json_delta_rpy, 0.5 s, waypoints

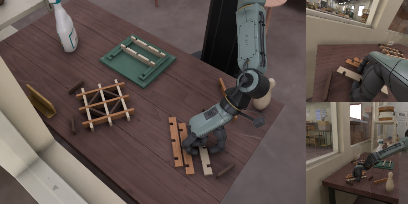R 761 221 1, 30 18 -94, 59 -80 4, 20, tips 22 29 128, 23 83 130, 8 52 90, -14 49 80. Base. Camera 1151 296 777, -50 -33 -80, -52 85 -2

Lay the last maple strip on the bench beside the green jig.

{"arm": {"position": {"x": 0.0, "y": -0.7, "z": -3.3}, "rotation": {"roll": 0.1, "pitch": 0.2, "yaw": 0.0}, "grip": 0.11, "thumb": {"thumb_x": 0.5, "thumb_y": 5.1, "thumb_z": 0.0}, "index": {"index_x": -0.1, "index_y": -5.0, "index_z": -0.1}, "middle": {"middle_x": 0.0, "middle_y": 0.0, "middle_z": 0.1}, "ring": {"ring_x": -0.5, "ring_y": -0.2, "ring_z": -0.3}}, "base": {"forward": -0.1, "left": 0.0, "turn_left": 0.0}}
